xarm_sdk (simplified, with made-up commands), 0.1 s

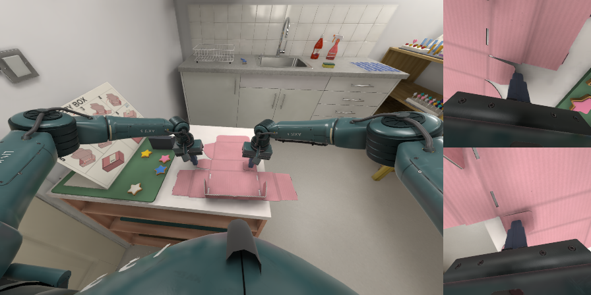R 553 -81 19, 7 10 -99, -4 99 10, 0. L 539 172 24, 8 -14 -99, -5 99 -15, 0. Base. Head 6 43. Camera 110 8 534, 72 7 -69, 10 -100 0
right.set_servo_cartesian([553.0, -80.6, 19.5, 174.3, 4.2, -178.1])
right.set_gripper_position(0)
left.set_servo_cartesian([539.0, 171.6, 23.9, -171.4, 4.3, -176.3])
left.set_gripper_position(0)
base.move(0.0, 0.0, 0.0)
head.move(5.7, 43.4)

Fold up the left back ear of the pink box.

right.set_servo_cartesian([551.3, -77.2, 14.0, 174.0, 4.1, -178.0])
right.set_gripper_position(1)
left.set_servo_cartesian([539.6, 156.0, 36.3, -159.4, 4.2, -175.9])
base.move(-0.1, 0.2, 0.0)
